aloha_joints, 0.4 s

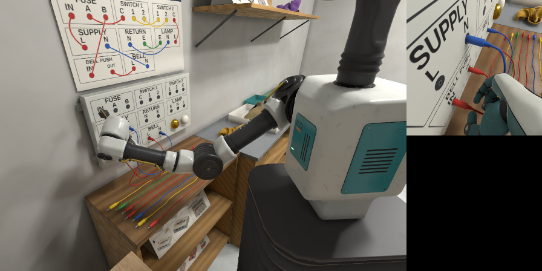R joints 49 -4 62 -37 -102 134, 624 -312 940, 54 -12 -84, -59 -76 -27, 7, tips 18 31 107, 18 62 108, 7 44 72, -10 40 63, -22 40 57. Torso joints 339. Base. Camera 320 384 1404, -4 -88 -47, -100 4 0
[0.862, -0.069, 1.078, -0.652, -1.788, 2.339, 0.07, 0.018, 0.031, 0.107, 0.018, 0.062, 0.108, 0.007, 0.044, 0.072, -0.010, 0.040, 0.063, -0.022, 0.040, 0.057, 0.339, 0.000, 0.000, 0.000]

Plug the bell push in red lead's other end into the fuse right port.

[0.767, -0.145, 1.428, -0.883, -1.910, 1.877, 0.11, 0.018, 0.029, 0.107, 0.018, 0.065, 0.108, 0.007, 0.043, 0.074, -0.010, 0.041, 0.066, -0.021, 0.040, 0.059, 0.339, 0.000, 0.000, 0.000]
